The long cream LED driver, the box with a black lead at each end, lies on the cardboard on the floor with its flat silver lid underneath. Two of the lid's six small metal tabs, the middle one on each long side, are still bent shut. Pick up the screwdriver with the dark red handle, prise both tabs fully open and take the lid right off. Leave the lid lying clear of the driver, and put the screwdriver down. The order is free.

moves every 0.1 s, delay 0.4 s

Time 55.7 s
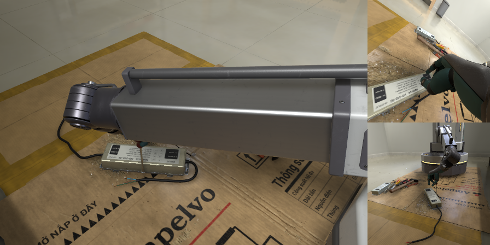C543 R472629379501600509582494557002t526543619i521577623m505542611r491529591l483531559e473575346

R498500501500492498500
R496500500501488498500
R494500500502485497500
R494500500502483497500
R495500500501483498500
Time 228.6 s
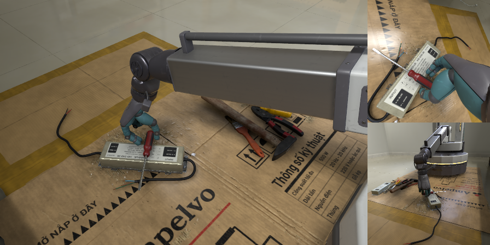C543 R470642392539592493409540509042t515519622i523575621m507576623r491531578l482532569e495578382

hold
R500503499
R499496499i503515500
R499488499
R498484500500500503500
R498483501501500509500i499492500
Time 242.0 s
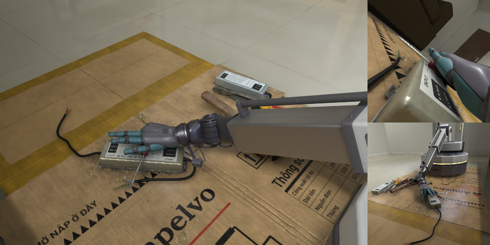C543 R464655389442581506419442498026t556604573i527640592m504650597r491524577l466561607e531617375

Rr501502494
Rr501502494
Rr501502494
Rt499500501r500501496
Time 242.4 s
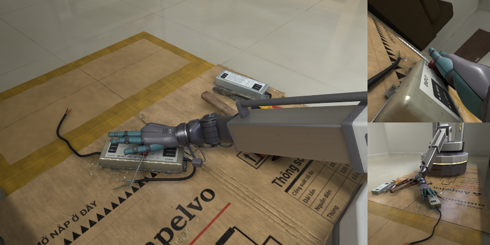C543 R464655389442581506419442498026t556604573i527640592m504650597r491525570l466561607e531617376

Rr500499500
hold
hold
hold
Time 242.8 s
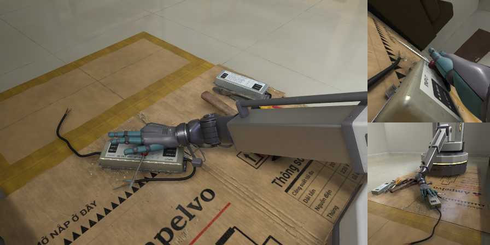C543 R464656389442581506419442498026t556604574i527640592m504650597r492528565l466561607e531617376

Rr499499504
Rr499499506
Rr499500506
hold
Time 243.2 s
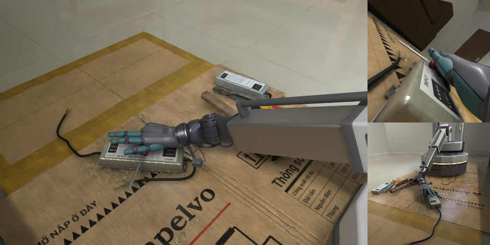C543 R464656389442581506419442498026t556604574i527640592m504650597r492526566l466561607e531617376

R499500501r500501499
R500497503r500501494
R500495506r501501492
R500495511t500500499r502501491
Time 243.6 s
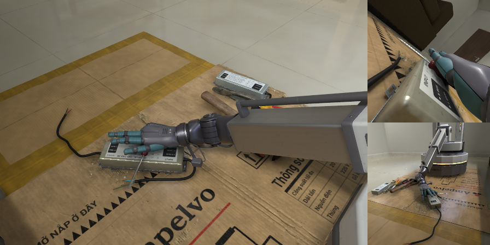C543 R464655389442581506419442498026t555604574i527640592m504650597r491526573l466561607e531617376

R501497516r502501493
R502499518r501499496
R502499518t500500499r500498501
R501499517t501501499r499497505
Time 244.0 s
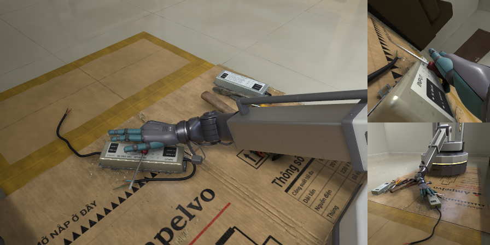C543 R464654391442581506419442498026t555604574i527640592m504650597r492527566l466561607e531616378

R501500514t501501498r497498507
R501500508r497500508
Rt500500501r497502507
Rt500499502r499503502
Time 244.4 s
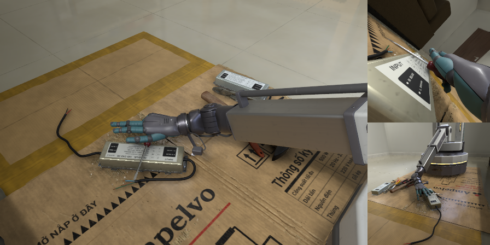C543 R465653399441581506419442498026t555605573i527640592m504650597r493525566l466561607e531616384

Rt499499503r501501496
Rr502500494
Ri498494508m500494506
Ri497495506m500485515
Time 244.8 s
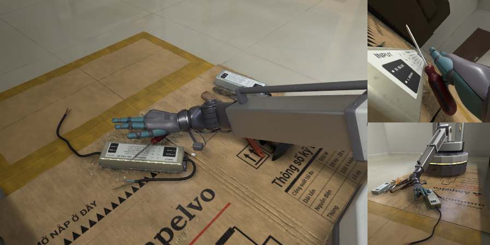C543 R465653401441581506419441498025t556605572i527640592m504650597r489526575l466561607e531616386

Ri497495506m499485514r501500499
Ri498489510m499483513
Ri500485512m499482511
Ri503490508m498481510
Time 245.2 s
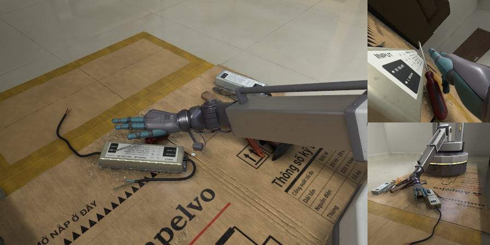C543 R465653401442581506419442498021t555604574i525636597m504644603r491526569l466561607e531616386

Ri503492506m499481508
Ri502493505m500480507
Rm502480505
Ri499490506m502480503
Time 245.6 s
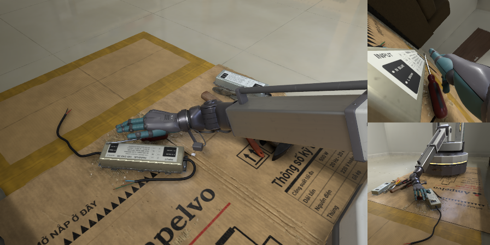C543 R465653401442581506419442498003t555604574i525623608m503622620r492526569l466561607e531616386

Ri499488506m501480502
Ri499488506m500480500
Ri499487505m500480498
R500497500i499487504m500480497
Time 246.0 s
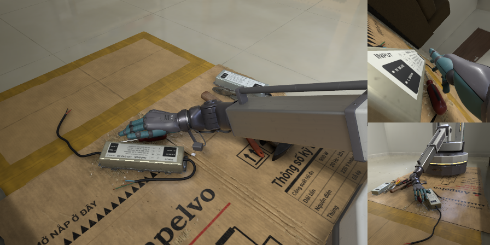C543 R465653401442581506419442498000t555604574i526615614m504597627r492526569l466561607e531616386

R500488500i499487503m501481495
R500479500500501500500i499487503m501481494
R501475500498505498500i499490502m501482492
R502477500496510496500i499491501m500483491
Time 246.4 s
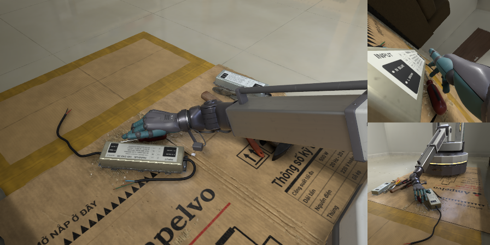C543 R465653401441581506419442498000t555604574i525599621m504572626r492526569l466561607e531615386

R504484501494515493500i499488501m500484490
R505492501493519490500i499488500m500485488
R505495500492522489500i499490500m500486487
R505494500492522489500i499489499m500489488
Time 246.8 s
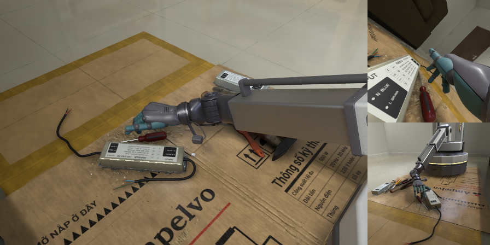C543 R465644401444583508417444505000t555604574i524585623m505549617r492526569l466561607e531606383

R505494500493520490500m500493490
R504495501494518491500i499492499m500496492
R503495501494517492500i499492499m500498493
R503496501494516493500i499492499m500499494
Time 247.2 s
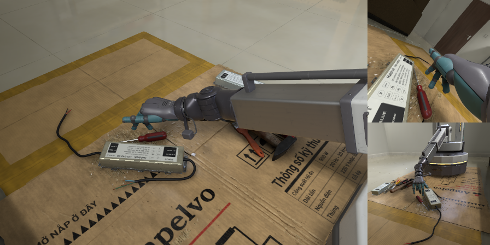C543 R468641401460591511416459536000t555604574i522571624m505531602r492526569l466561607e529596374

R503496501495515493500i500492499m500499494
R504496502494517491500i500495499m500500494
R505496502492521490500m500500494
R505495503492522489500m500500494
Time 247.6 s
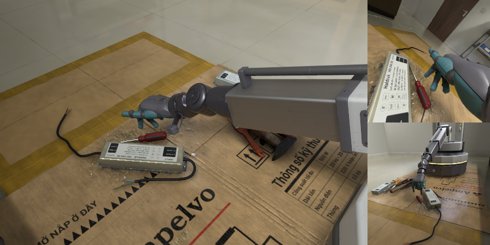C543 R470640401474596511424473558000t555604574i521561622m505527593r492526569l466561607e524589368

R505495503493520490500m500500494
R504497502495516492500m500501494
R503498502496511494500m500501494
R502499501497507496500m500501494
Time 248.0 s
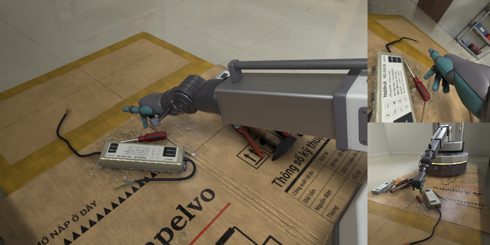C543 R473638402489599506440489579000t555604574i521556621m505527585r492526569l466561607e516583365

R501499500498505497500m500501494
R500500500499503498500
R500500500
hold
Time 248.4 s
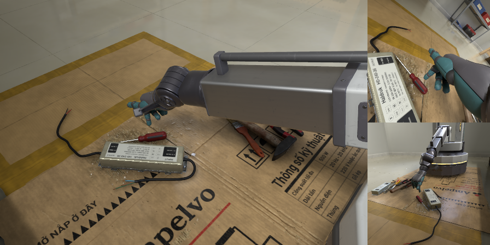C543 R474637403498600501454499589000t555604574i521556621m505528578r492526569l466561607e510579365

hold
Rl500499500
Rt504497502i500503501m500501502
Rt519478514i501516502m500505515r500500501
Rt518448533i501527502m500526539r500502503l504490497
